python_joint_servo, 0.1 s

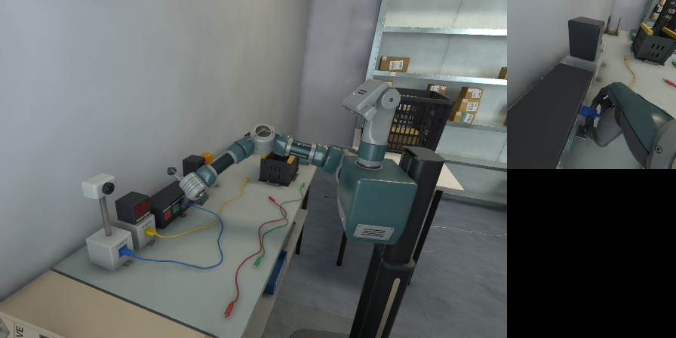R joints 102 10 -123 68 -103 96 -9, 676 -127 41, 45 -16 -88, -28 -96 3, 6, tips 19 32 107, 18 60 109, 7 45 62, -10 43 56, -22 41 51. Torso joints 657. Base. Camera 327 812 630, 9 -92 -39, -99 -12 5
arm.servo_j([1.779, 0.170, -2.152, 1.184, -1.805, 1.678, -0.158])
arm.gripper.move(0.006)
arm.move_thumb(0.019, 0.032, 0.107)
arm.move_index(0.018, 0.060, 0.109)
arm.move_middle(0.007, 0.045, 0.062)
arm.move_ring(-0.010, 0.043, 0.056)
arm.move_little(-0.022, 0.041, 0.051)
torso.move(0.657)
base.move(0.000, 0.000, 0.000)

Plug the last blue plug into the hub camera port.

arm.servo_j([1.774, 0.160, -2.151, 1.151, -1.805, 1.674, -0.178])
arm.gripper.move(0.000)
arm.move_thumb(0.020, 0.049, 0.098)
arm.move_index(0.021, 0.043, 0.099)
arm.move_middle(0.007, 0.044, 0.063)
arm.move_ring(-0.011, 0.042, 0.056)
arm.move_little(-0.021, 0.041, 0.051)
